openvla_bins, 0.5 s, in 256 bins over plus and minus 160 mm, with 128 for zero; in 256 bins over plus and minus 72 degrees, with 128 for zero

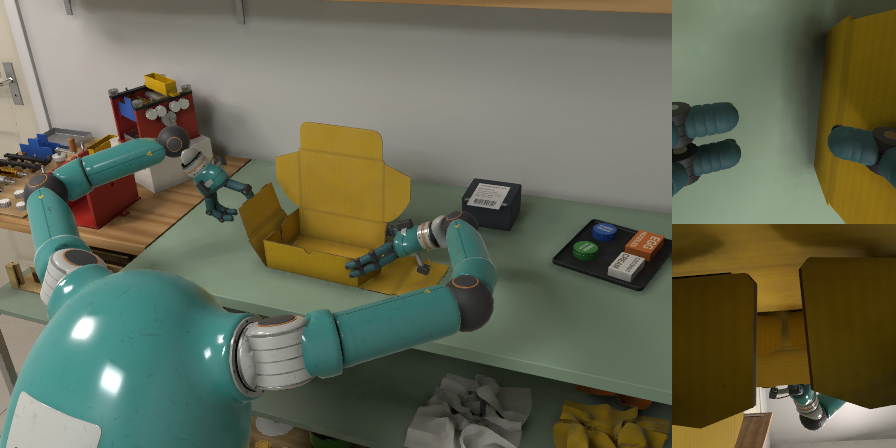R 69 58 1698, -80 21 57, -44 44 -78, 126, tips 0 -92 134, 12 89 136, -12 94 134. L -220 -26 1818, 63 69 37, 72 -33 -61, 47, tips 0 32 130, 12 -31 130, -12 -31 131. Base. Camera 942, -7 -87 -49

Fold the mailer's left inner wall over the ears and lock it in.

128 128 128 128 128 128 255 128 128 128 128 128 128 128 128 128 179 128 98 128 128 127 95 128 128 128 128 128 128 128 128 128 128 128 128
